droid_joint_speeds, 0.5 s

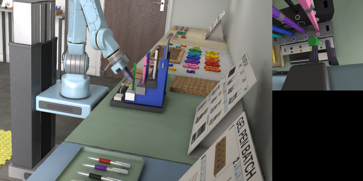R joints 75 12 24 124 51 40 -114, 410 -294 113, 68 3 -73, 5 -100 0, 19. Torso joints 330. Base. Camera 667 -1573 494, -17 93 -31, 97 21 9

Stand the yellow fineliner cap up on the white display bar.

[0.00, -0.01, 0.00, 0.01, 0.01, 0.00, 0.00, 0.73, 0.000, 0.000, 0.000, 0.000]
